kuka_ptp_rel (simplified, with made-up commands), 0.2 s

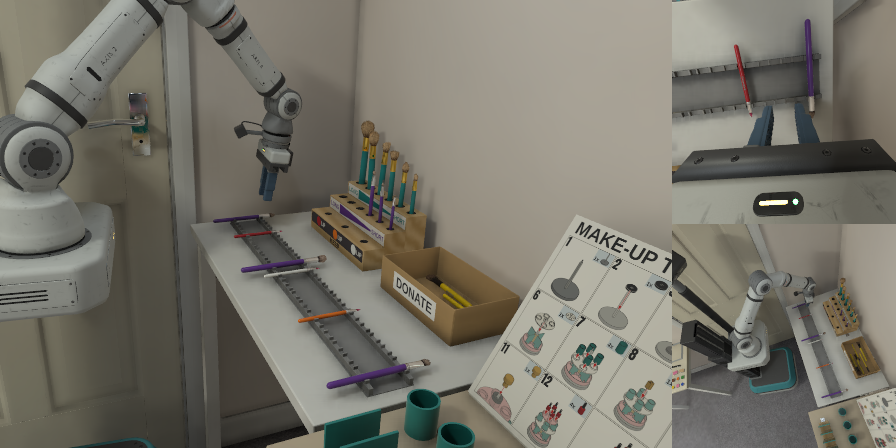R joints -27 38 100 10 49 15, 514 266 98, -16 6 -98, -9 99 8, 26. Torso joints 467. Camera 259 -1057 522, 29 89 -35, 95 -30 4

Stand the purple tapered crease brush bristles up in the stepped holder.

PTP_REL {A1 -1.96, A2 3.71, A3 -4.61, A4 1.16, A5 8.40, A6 1.37}
